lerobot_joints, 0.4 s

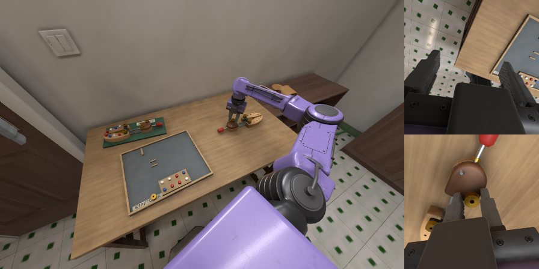R joints 105 86 69 86 -57 -101 -81, 453 -563 60, 0 0 -100, 93 38 0, 29. L joints 142 9 17 57 16 -106 43, 600 240 316, 0 0 -100, 0 -100 0, 94. Torso joints 644. Base. Head -39 49. Camera 111 -49 597, 51 -41 -75, -63 -78 0
{"right_j1.pos": 105.4, "right_j2.pos": 85.6, "right_j3.pos": 68.6, "right_j4.pos": 85.8, "right_j5.pos": -56.8, "right_j6.pos": -101.5, "right_j7.pos": -80.7, "right_grip.pos": 30, "left_j1.pos": 142.4, "left_j2.pos": 9.4, "left_j3.pos": 17.3, "left_j4.pos": 57.4, "left_j5.pos": 16.0, "left_j6.pos": -106.5, "left_j7.pos": 43.0, "left_grip.pos": 100, "t1.pos": 644.0, "forward.pos": 0.0, "left.pos": 0.0, "turn_left.pos": 0.0, "pan.pos": -39.0, "tilt.pos": 48.8}

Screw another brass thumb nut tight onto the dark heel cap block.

{"right_j1.pos": 93.9, "right_j2.pos": 85.8, "right_j3.pos": 81.0, "right_j4.pos": 85.8, "right_j5.pos": -57.4, "right_j6.pos": -102.5, "right_j7.pos": -143.7, "right_grip.pos": 30, "left_j1.pos": 142.3, "left_j2.pos": 9.5, "left_j3.pos": 17.5, "left_j4.pos": 57.4, "left_j5.pos": 15.9, "left_j6.pos": -106.5, "left_j7.pos": 43.1, "left_grip.pos": 100, "t1.pos": 644.0, "forward.pos": 0.0, "left.pos": 0.1, "turn_left.pos": 0.0, "pan.pos": -39.0, "tilt.pos": 48.8}
